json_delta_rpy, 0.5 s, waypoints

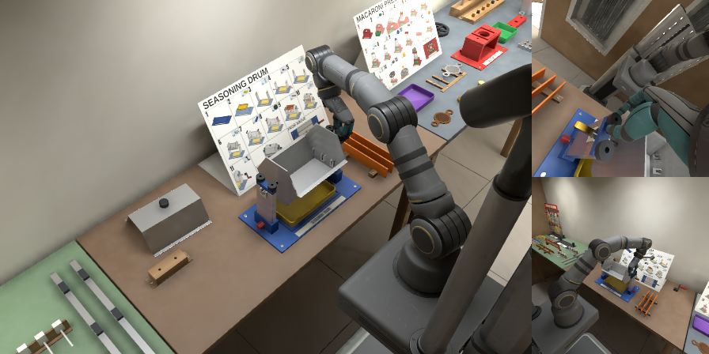R 448 -135 189, 1 1 -100, -98 21 0, 9, tips 13 23 104, 14 53 105, 6 38 53. Base. Camera -169 741 1116, 50 -48 -72, -70 -72 -1

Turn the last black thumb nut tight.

{"arm": {"position": {"x": -0.5, "y": -1.1, "z": -0.4}, "rotation": {"roll": -0.5, "pitch": 0.5, "yaw": 41.6}, "grip": 0.20, "thumb": {"thumb_x": -0.1, "thumb_y": -5.2, "thumb_z": 0.1}, "index": {"index_x": 0.9, "index_y": 5.0, "index_z": 0.4}, "middle": {"middle_x": 0.0, "middle_y": 0.1, "middle_z": 0.0}}, "base": {"forward": -0.1, "left": 0.2, "turn_left": 0.0}}
